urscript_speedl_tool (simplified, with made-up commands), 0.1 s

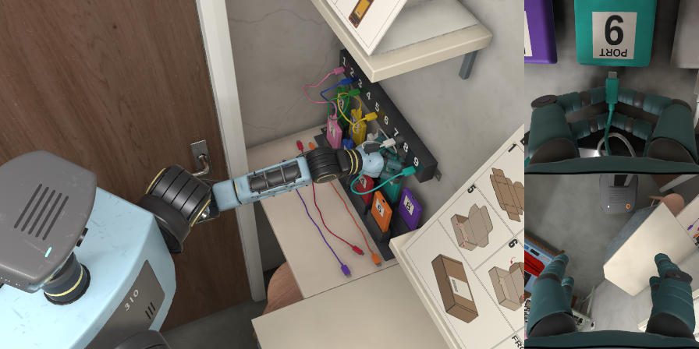R -128 675 122, 0 100 0, 49 0 87, 112, tips 19 -66 131, 19 66 131, -19 66 131, -19 -66 131. L 282 998 789, 92 26 29, -31 2 95, 6, tips 19 11 107, 19 -11 108, -19 -5 107, -19 5 107. Base. Camera 1240, -5 80 60, 100 6 0

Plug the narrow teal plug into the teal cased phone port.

right: speedl(in_tool([0.000, 0.000, 0.000, 0.00, 0.00, 0.00]), a=5)
right: rq_move(0)
right: set_thumb([0.000, 0.000, 0.000])
right: set_index([0.000, 0.000, 0.000])
right: set_middle([0.000, 0.000, 0.000])
right: set_ring([0.000, 0.000, 0.000])
left: speedl(in_tool([0.010, 0.002, -0.001, 0.00, 0.00, 0.00]), a=5)
left: rq_move(255)
left: set_thumb([0.000, 0.000, 0.000])
left: set_index([0.000, 0.000, 0.000])
left: set_middle([0.000, 0.000, 0.000])
left: set_ring([0.000, 0.000, 0.000])
set_base([0.000, 0.000, 0.00])
